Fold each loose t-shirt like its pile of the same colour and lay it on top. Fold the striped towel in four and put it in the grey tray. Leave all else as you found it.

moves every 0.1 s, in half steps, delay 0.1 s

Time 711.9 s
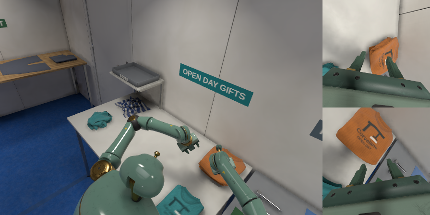C534 R596705406542581540588453503069e591666313 L558706441542585533582449527068e471671454

R494470531510528517509 L488470532499510512509
R494472533510528519500 L490472533499512512500
R492476535510528519508 L492476537501512512508
R492480537510526517500 L492482537501510510500
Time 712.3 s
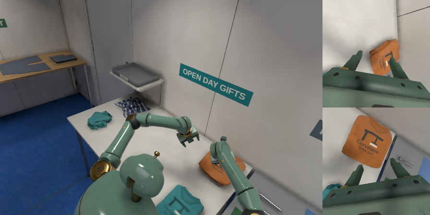C534 R595699413539584537592466481086e588664321 L556699449537588530588457519085e469668454

R494486535508524515504 L492486535499510510505
R495490527505520511500 L493490529499508508500
R495494521505514507500 L496492521501506506500
R497496510504508503500 L497496510
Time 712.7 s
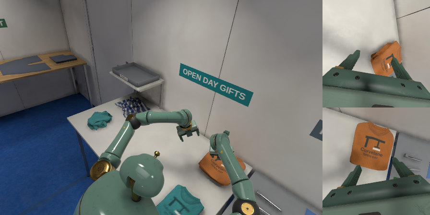C534 R594697420536587535590477464090e583664330 L555697456532591527592463513090e469668454

L498498502
hold
hold
R492502483499504504503 L485502494498498500496
